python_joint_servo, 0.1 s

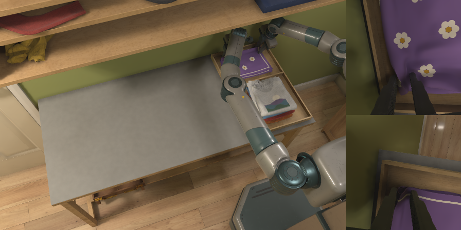R joints 96 7 -114 43 -78 66 -55, 868 -112 832, 26 0 -97, -97 0 -26, 26. L joints 88 7 -91 41 81 -76 -55, 869 99 832, 26 0 -97, -97 0 -26, 26. Torso joints 596. Base. Camera -118 738 2191, 47 -15 -87, -32 -95 -1
right.servo_j([1.672, 0.127, -1.987, 0.749, -1.356, 1.155, -0.957])
right.gripper.move(0.026)
left.servo_j([1.541, 0.126, -1.581, 0.720, 1.410, -1.322, -0.952])
left.gripper.move(0.026)
torso.move(0.596)
base.move(0.000, 0.000, 0.000)

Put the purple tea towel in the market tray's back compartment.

right.servo_j([1.694, 0.144, -2.001, 0.801, -1.395, 1.100, -0.901])
left.servo_j([1.553, 0.144, -1.587, 0.769, 1.373, -1.285, -0.914])
